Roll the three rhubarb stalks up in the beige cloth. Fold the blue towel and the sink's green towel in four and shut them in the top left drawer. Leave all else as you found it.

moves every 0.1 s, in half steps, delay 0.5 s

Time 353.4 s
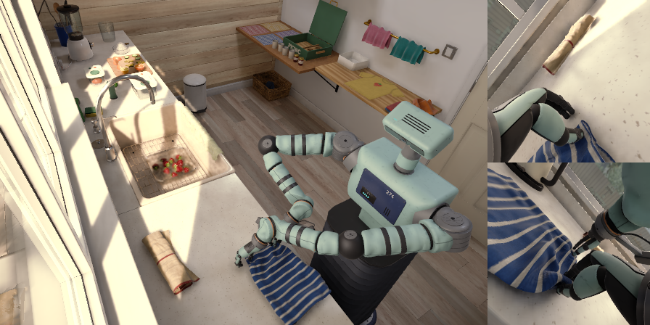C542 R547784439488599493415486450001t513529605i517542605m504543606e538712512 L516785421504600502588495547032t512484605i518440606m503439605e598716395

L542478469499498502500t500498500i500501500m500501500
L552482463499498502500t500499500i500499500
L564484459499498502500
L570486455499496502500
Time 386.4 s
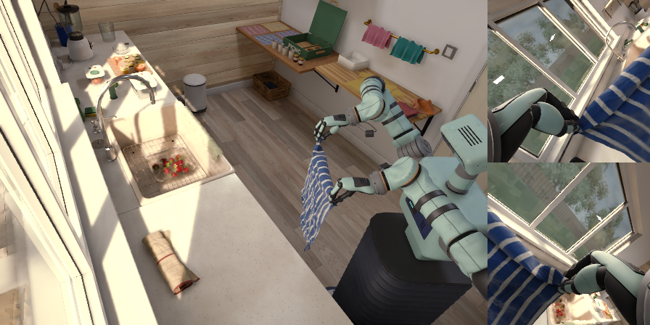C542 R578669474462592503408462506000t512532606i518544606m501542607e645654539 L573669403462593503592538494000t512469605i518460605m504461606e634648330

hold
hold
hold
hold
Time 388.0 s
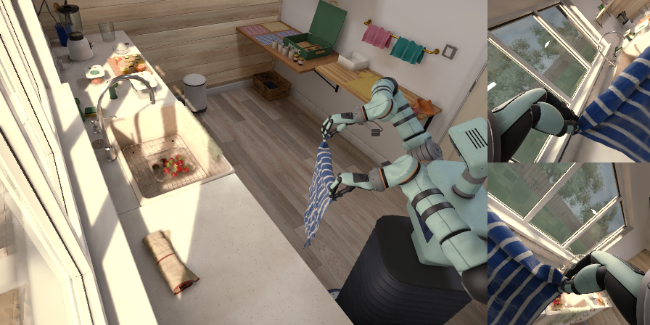C542 R581669477462593504408462510000t512532606i518544606m501542607e651654539 L573669406462593505592538489000t512469605i518460605m504461606e632647330

hold
hold
hold
hold
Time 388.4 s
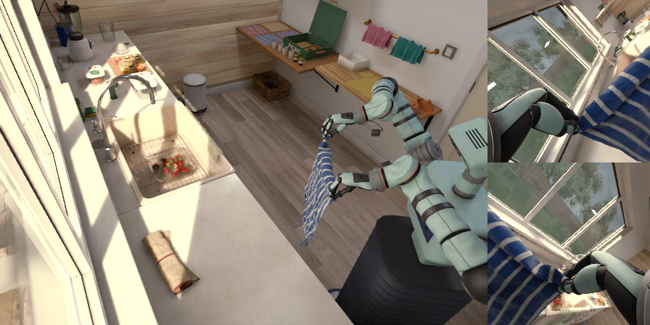C542 R581669477462593504408462510000t512532606i518544606m501542607e651654539 L573669406463593505592538489000t512469605i518460605m504461606e632647330

hold
hold
hold
hold
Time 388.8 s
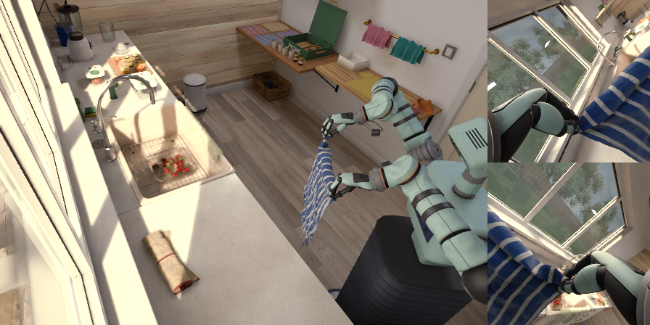C542 R581669477462593504408462510000t512532606i518544606m501542607e651654539 L573669406462593505592538489000t512469605i518460605m504461606e632647330

R508500479500502498500 L492496481500504502500
R511504458500506496500 L478496462500510502500
R512506442499508494500 L470496449500512502500
R513506434499508492500 L465496444500514502500
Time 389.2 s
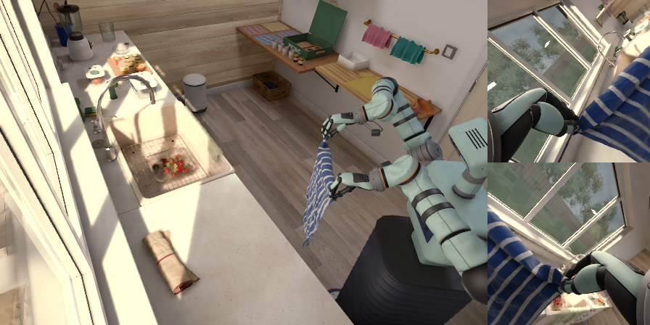C542 R581669477462593504408462510000t512532606i518544606m501542607e651654539 L573669406463593505592538489000t512469605i518460605m504461606e632647330

R514506430499508490500 L463496442500516502500
R516506428497510492500 L463494444500516502500
R518508428497510492500 L464494446500516502500
R518508430499508492500 L466494449500516502500
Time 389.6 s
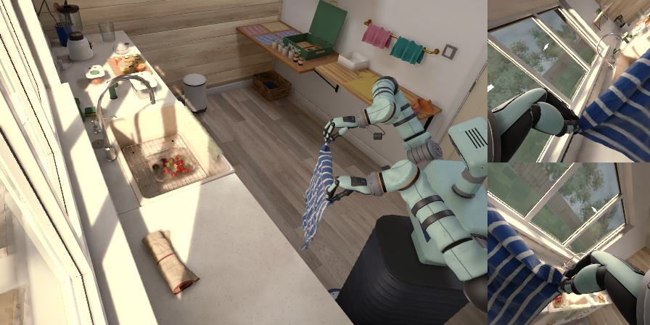C542 R583671469465594505407465514000t513532606i518544606m501542607e648650532 L569669400462592507591539484000t512469605i518460605m504460606e633652324

R516506432499508492500 L467494455500516504500
R517504434497508494500 L467496459500514504500
R517504438497508494500 L470498463500514502500
R519504439497508494500m503490494 L472496467500514502500
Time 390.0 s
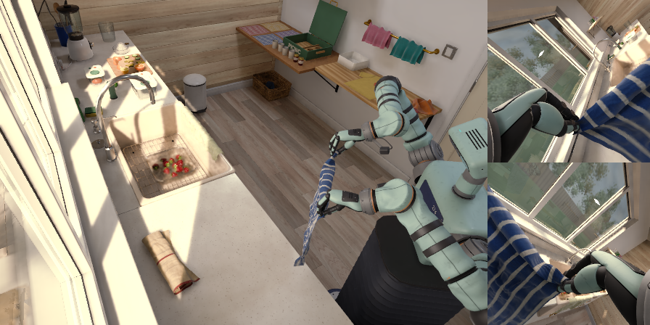C542 R586673453472596506407471521000t513532606i518544606m501541607e643642517 L560669387462592512588539473000t512469605i518460605m504460606e636659316

R519502437498508496500 L472496469500514502500
R521502435498506496500 L473498471500514502500
R521504433498506496500e498498428 L475498473500514502500
R519502433498508496500e500502428 L475500475500514500500
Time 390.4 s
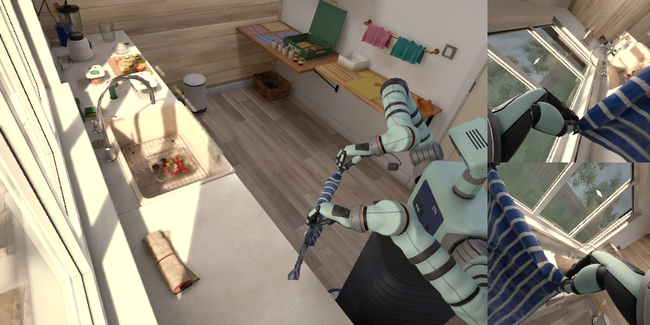C542 R589675438478597507407477528000t513532606i518544606m501541607e641636501 L552668377463591517583541463000t511469605i518460605m504460606e637664313

R517502436498508496500 L477498476500514500500
R517502438498506496500 L480500480498514502500
R518500442498506496500 L482500482498512502500
R514500448498506496500 L484498484500510502500
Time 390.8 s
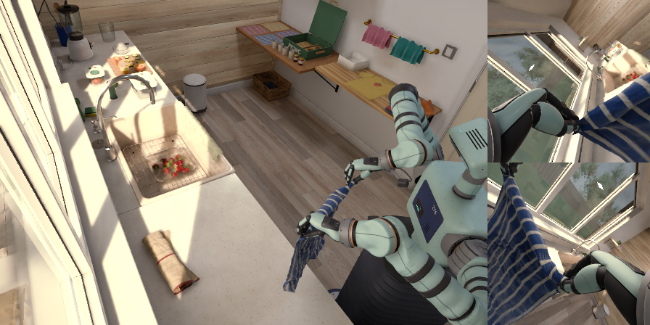C542 R593676422482598507408480534000t514532606i518544606m503540607e642634485 L545669370464591521578542454000t511469605i518460605m504460606e635667313

R513500454498504498500 L488498487500510500500
R510500463498502498500 L491498491500508500500
R506500481 L496498496500504502500
R504498498498500500500
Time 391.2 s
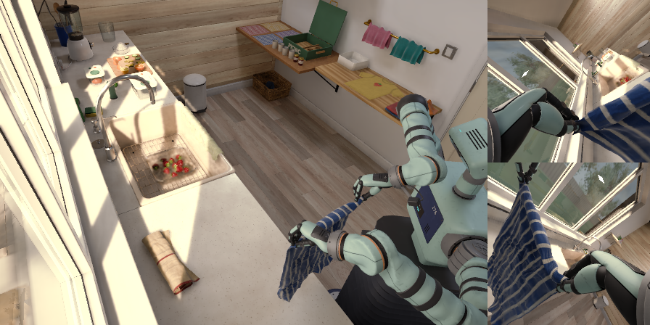C542 R596677408486599507409484539000t514532606i518544606m503540606e644635469 L540669365466591525573542446000t511469605i518460605m504460606e632669314

hold
L505494506500500500500
hold
hold
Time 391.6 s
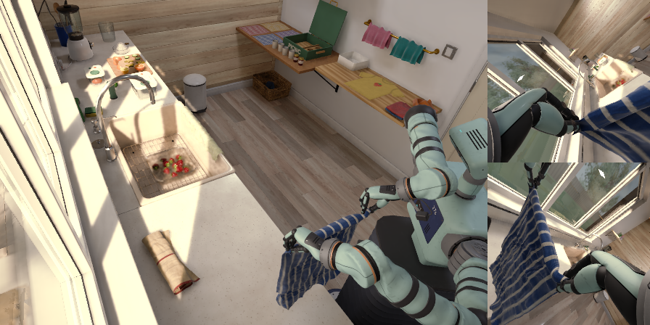C542 R598678399488599506410486541000t514532606i518544606m503540606e646637460 L537670362467590527569543442000t511469605i518460605m504460606e629670316

R504498502
hold
L504496504
hold
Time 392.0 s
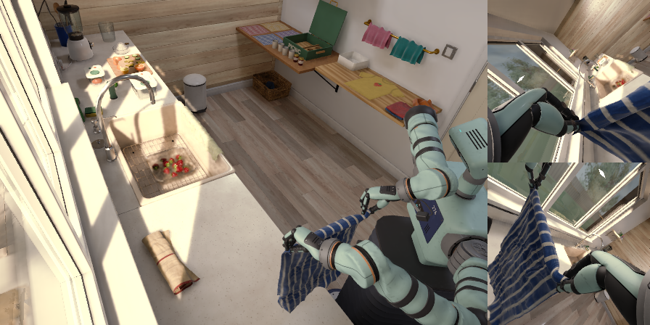C542 R598678399487599506410486542000t514532606i518544606m503540606e646637460 L537669363467590527569543442000t511469605i518460605m504460606e629670316

hold
hold
hold
hold
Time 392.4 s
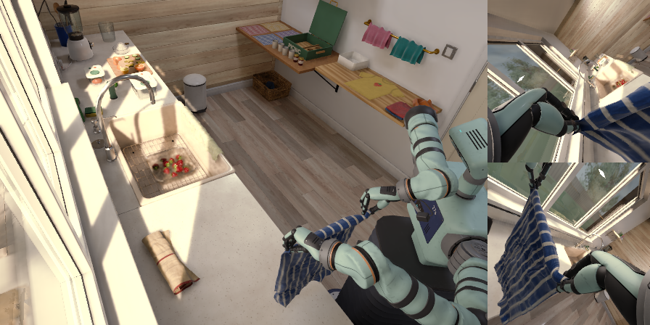C542 R598678399487599506410486542000t514532606i518544606m503540606e646637460 L537670362467590527569543442000t511469605i518460605m504460606e629670316

hold
hold
hold
hold
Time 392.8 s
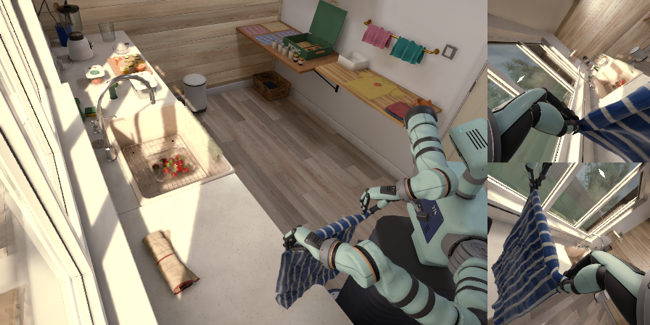C542 R598678399487599506410486542000t514532606i518544606m503540606e646637460 L537669363467590527569543442000t511469605i518460605m504460606e629670316

hold
hold
hold
hold
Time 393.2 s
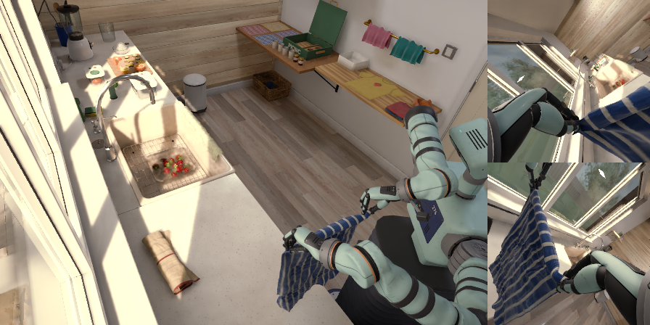C542 R598678399487599506410486542000t514532606i518544606m503540606e646637460 L537670363467590527569543442000t511469605i518460605m504460606e629670316

hold
hold
hold
hold
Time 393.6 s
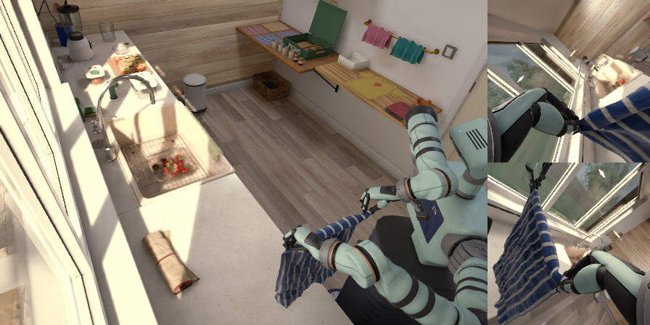C542 R598678399487599506410486542000t514532606i518544606m503540606e646637460 L537669363467590527569543442000t511469605i518460605m504460606e629670316

hold
hold
hold
hold
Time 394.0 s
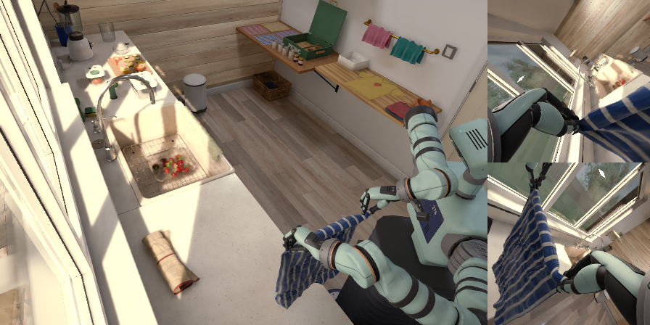C542 R598678399487599506410486542000t514532606i518544606m503540606e646637460 L537669363467590527569543442000t511469605i518460605m504460606e629670316

hold
hold
hold
hold
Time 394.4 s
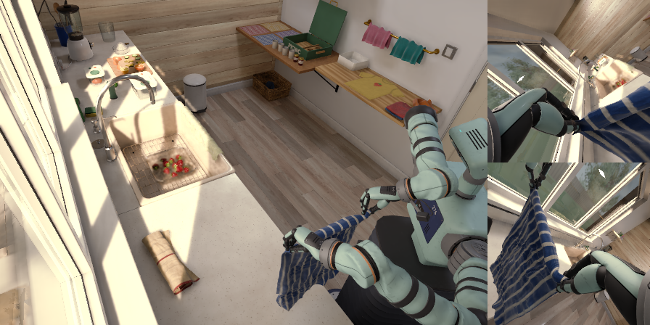C542 R598678399487599506410486542000t514532606i518544606m503540606e646637460 L537669363467590527569543442000t511469605i518460605m504460606e629670316

hold
hold
hold
hold
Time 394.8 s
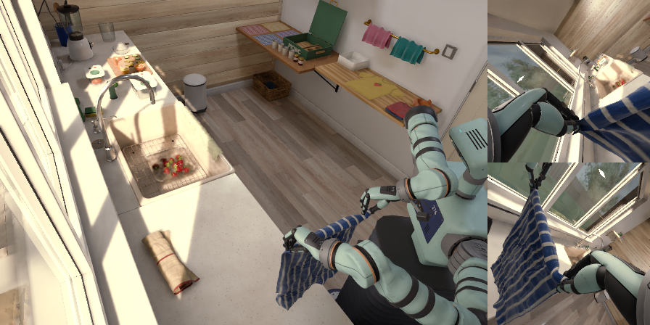C542 R598678399487599506410486542000t514532606i518544606m503540606e646637460 L537669363467590527569543442000t511469605i518460605m504460606e629670316

R502508504 L502506504
R500522504 L501516506
R500530504 L501522508e500500498
R500534504 L499524508
R501532506 L499524510
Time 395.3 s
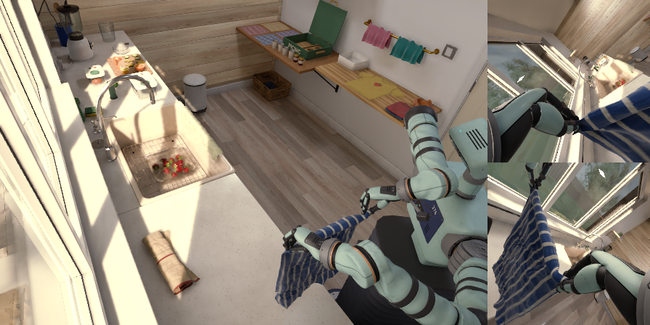C542 R598678399487599506410486542000t514532606i518544606m503540606e646637460 L537669363467590527569543442000t511469605i518460605m504460606e629670316

R501530508 L499524512
R499528512 L498522514
R496526517 L494520519500500498500
R491522523e478512515 L491522525
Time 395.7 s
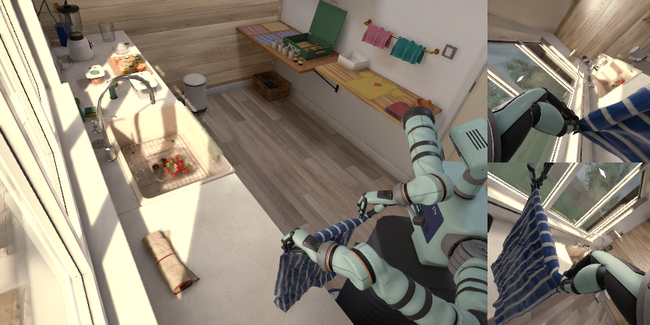C542 R597685400487599506410486542000t514532606i518544606m503540606e644638460 L537675364467590527569543442000t511469605i518460605m504460606e630671315

R487520530 L487522530498500500500
R486522534 L485520532
R486522534 L486520534
R486520534 L486522534500500498500
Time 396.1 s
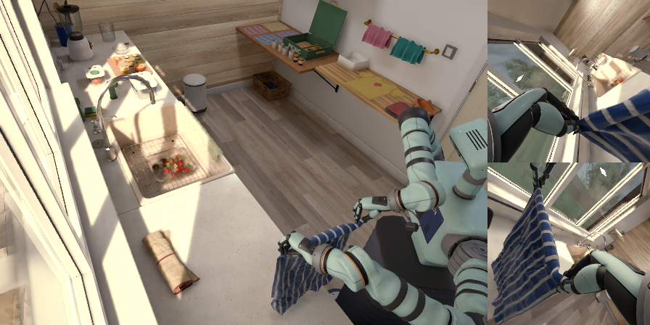C542 R596692402487599506410486542000t514532606i518544606m503540606e641639462 L535681366468591527570542442000t511469605i518460605m504460606e629673315

R486522534 L487522532
R485524532 L487522530498500500500
R487524530 L487524532
R487524530 L485524530
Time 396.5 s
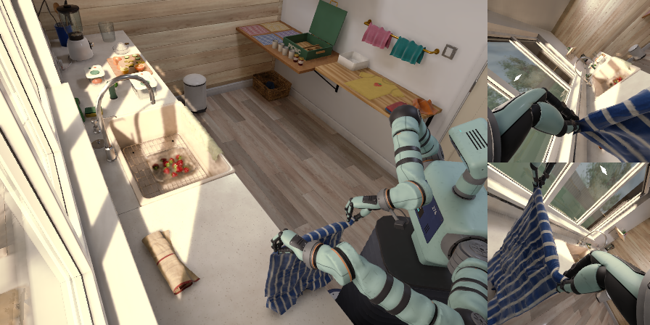C542 R592697408487599506410486542000t514532606i518544606m503540606e637641468 L531686373468591526570542442000t511469605i518460605m504460606e625674317

R487526532 L485524530500500498500
R487526532 L487526532498500498500
R485526532 L487526532
R485526532 L485526532
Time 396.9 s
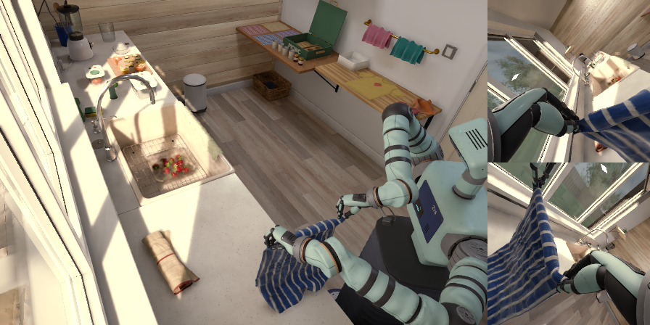C542 R589703415487599506410486541000t514532606i518544606m503540606e633643473 L528692380469591526570540441000t511469605i518460605m504460606e620676321

R487528532e479524525 L485526532
R487528532 L487526532498500498500
R485528532 L487526532
R485528532 L487526532e477508529
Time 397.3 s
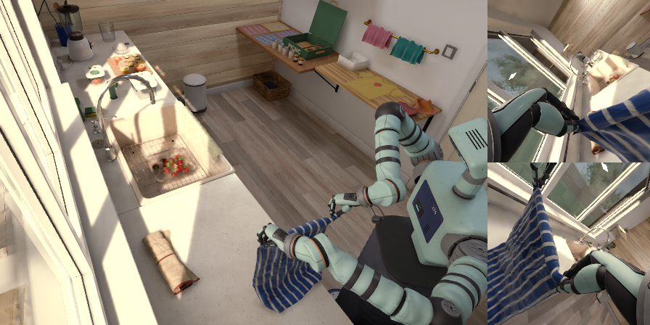C542 R585709421487599506410486542000t514532606i518544606m503540606e630646478 L524699386470592525571539441000t511469605i518460605m504460606e616678325

R487528530 L485526530
R487526530 L485526532500500500500
R487528532 L487528532
R486530534 L486530534498498500500
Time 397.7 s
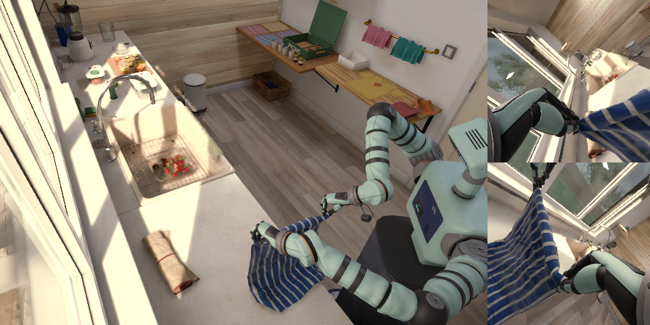C542 R581716428487599506410486542000t514532606i518544606m503540606e626650484 L520706393471593524571538441000t511469605i518460605m504460606e611680331

R484532534 L486532534498498498500
R484534536 L484532534
R484532536 L484532536498498500500
R486532534 L486532534
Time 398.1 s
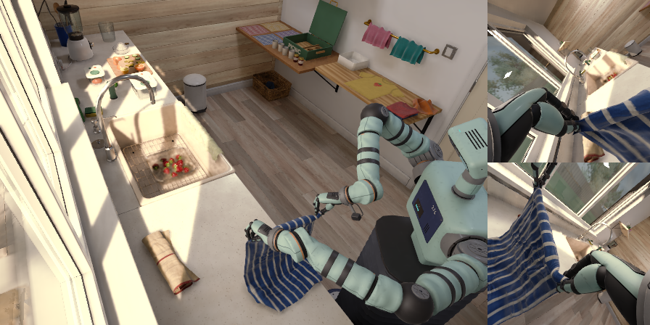C542 R577723434487599506410486542000t514532606i518544606m503540606e623655489 L516713399471593524571538440000t511469605i518460605m504460606e607683336

R485532532 L486530534500498500500
R485530532 L487528532500498500500
R487528530 L487528530498498500500
R489526527 L489526527
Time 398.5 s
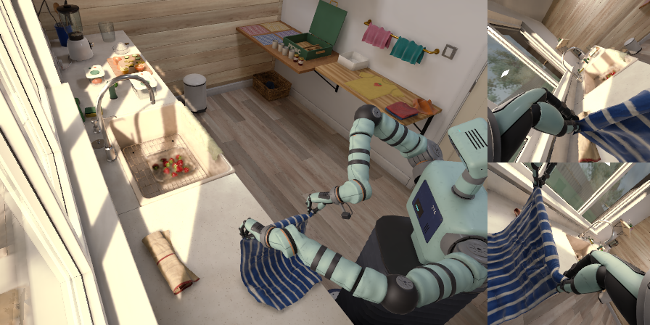C542 R573731442487599506410486542000t514532606i518544606m503540606e621660495 L512721407472593523572536441000t511469605i518460605m504460606e603687344

R489524525 L491522527500498500500
R491520523 L491518523500498500500
R492516519 L494516519
R497508510 L499508510
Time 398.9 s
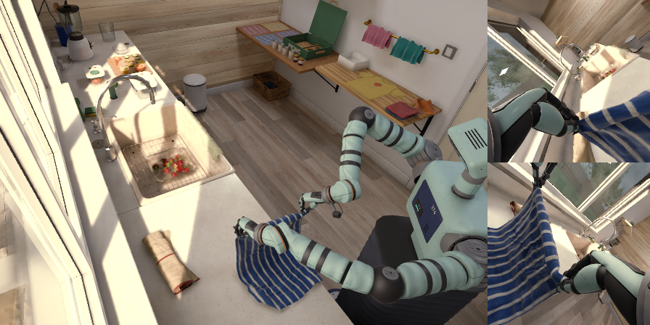C542 R569739449488599506410486542000t514532606i518544606m503540606e619665500 L508728413472594522573535442000t511469605i518460605m504460606e600692353

L502500504
hold
hold
hold
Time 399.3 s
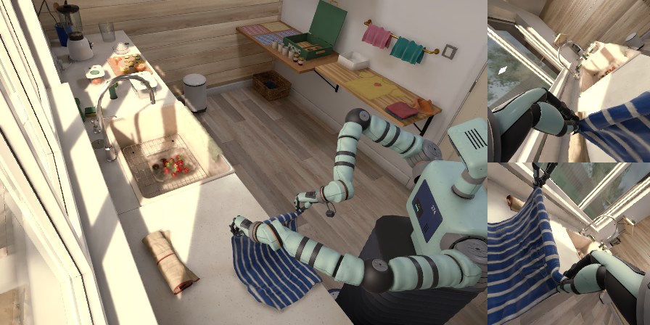C542 R566744454487599506410486542000t515532606i518544606m503539606e618669503 L505733418473594521574535442000t511469605i518460605m504460606e598696360

hold
L506496501
hold
hold
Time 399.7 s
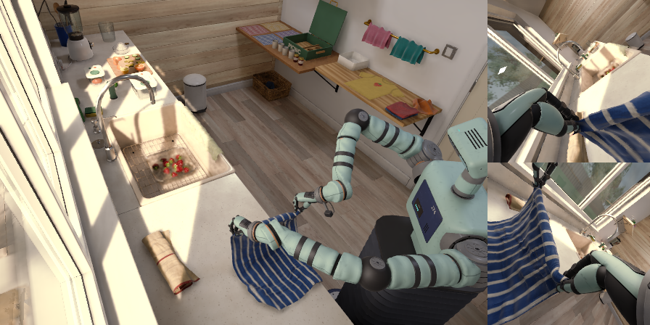C542 R566745454487599506410486542000t515532606i518544606m503539606e618670503 L505734419472594521574535442000t511469605i518460605m504460606e598696361

hold
R509486491 L511484489
R516474480 L518470480e505476473
R519468474 L523464473500502500500e508470467
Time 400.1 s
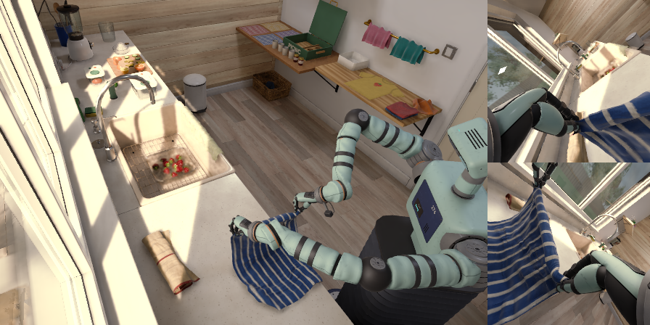C542 R566745454487599506410486542000t515532606i518544606m503539606e618670503 L505734419472594521574535442000t511469605i518460605m504460606e598696360

R521466471 L525460471e510476465
R523466469 L525458469
R522464467 L524456467500502500500
R522460467 L524454467
R524458467 L526452467502502502500
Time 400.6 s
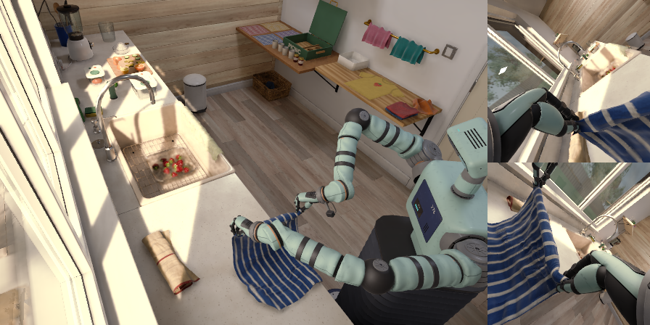C542 R568741451487599506410486542000t515532606i518544606m503539606e618666501 L507730416472594521574535442000t511469605i518460605m504460606e599691354

R526458465 L528450467502502502500
R526458463 L528450465
R526458465 L528452465500502500500
R526458465 L526452467
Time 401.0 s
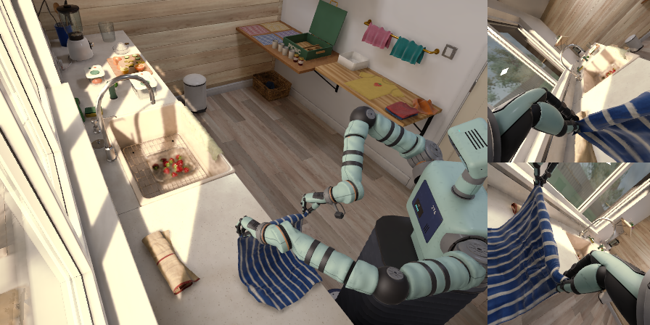C542 R572734444487599506410486542000t515532606i518544606m503539606e620661495 L512722408472594522573535441000t511469605i518460605m504460606e603686345

R524458465 L527452469502502502500
R523458469 L526452467e525480471
R524460467 L524452467
R526460467 L527452469500500500500
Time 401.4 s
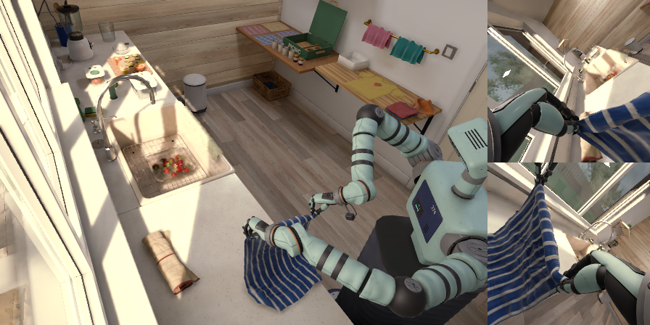C542 R577725435487599506410486542000t515532606i518544606m503539606e623654489 L517711400472593523572536441000t511469605i518460605m504460606e608681336

R524458467 L528450467
R526454465e515486470 L528448465502500502500
R528454463 L528448465
R528456463 L528448465500500502500
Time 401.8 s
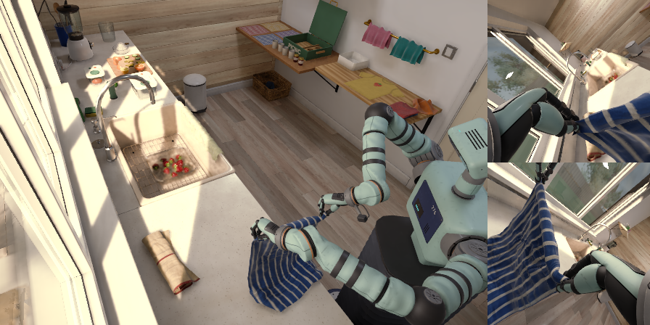C542 R582716427487599506410486542000t515532606i518544606m503539606e627649482 L522701392471593524571538441000t511469605i518460605m504460606e614676329

R526454465 L528448465500500502500
R526454465 L528448465
R526456467 L526448467502500502500
R525460469 L525452469
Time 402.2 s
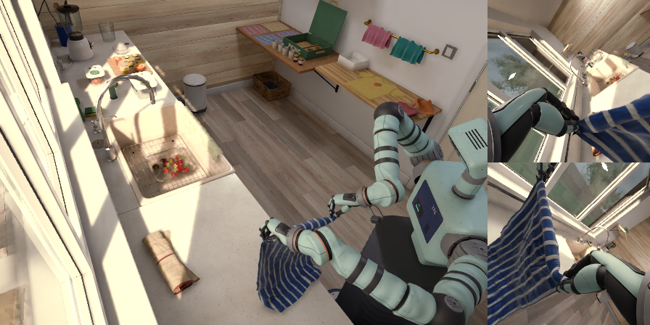C542 R588707419487599506410486542000t515532606i518544606m503539606e632644476 L528691384470592525571539441000t511469605i518460605m504460606e620673323

R521462471 L525456473
R521466473 L523460473500500502500
R520468478 L520462478
R516474482 L516468482
